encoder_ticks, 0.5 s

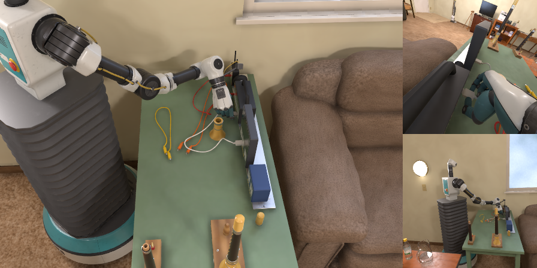R joints 35 11 44 -32 -93 138, 482 -476 799, 19 -28 -94, -73 -68 6, 6, tips 19 33 107, 18 63 108, 6 45 63, -10 43 56, -23 42 51. Torso joints 380. Base. Camera -427 -1043 1922, 51 41 -76, 64 -77 1
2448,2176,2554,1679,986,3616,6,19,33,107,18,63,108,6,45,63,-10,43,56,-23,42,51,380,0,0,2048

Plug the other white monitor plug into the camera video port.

2472,2180,2512,1681,996,3633,0,23,62,85,25,36,87,6,45,63,-10,43,56,-22,42,51,380,0,0,2048
